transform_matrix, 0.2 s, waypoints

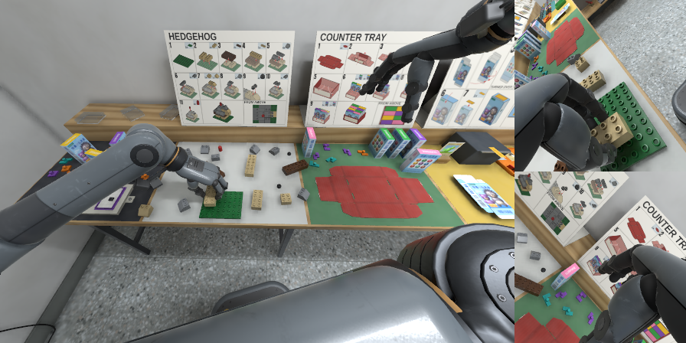R 400 -377 306, 0 0 -100, 100 1 0, 96, tips 17 -13 122, 29 106 123, 6 107 125, -18 107 121. L 427 52 52, 1 0 -100, 23 97 1, 26, tips 17 -25 123, 25 -68 125, 6 -67 124, -13 -42 57. Head -14 51. Camera 124 -18 497, 61 -15 -77, -24 -97 0
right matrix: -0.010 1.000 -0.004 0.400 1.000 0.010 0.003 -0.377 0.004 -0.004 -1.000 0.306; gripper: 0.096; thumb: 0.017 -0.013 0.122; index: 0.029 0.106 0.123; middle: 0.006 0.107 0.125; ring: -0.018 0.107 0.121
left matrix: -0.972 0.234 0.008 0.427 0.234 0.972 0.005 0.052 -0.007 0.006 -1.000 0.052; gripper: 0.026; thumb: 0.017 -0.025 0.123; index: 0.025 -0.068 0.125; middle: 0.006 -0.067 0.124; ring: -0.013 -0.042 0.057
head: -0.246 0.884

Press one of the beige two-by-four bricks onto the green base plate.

right matrix: -0.010 1.000 -0.004 0.400 1.000 0.010 0.003 -0.377 0.003 -0.004 -1.000 0.306
left matrix: -0.970 0.243 -0.003 0.419 0.243 0.970 0.008 0.055 0.005 0.007 -1.000 0.043; gripper: 0.011; thumb: 0.019 -0.043 0.119; index: 0.024 -0.057 0.122; middle: 0.006 -0.058 0.121; ring: -0.013 -0.041 0.057
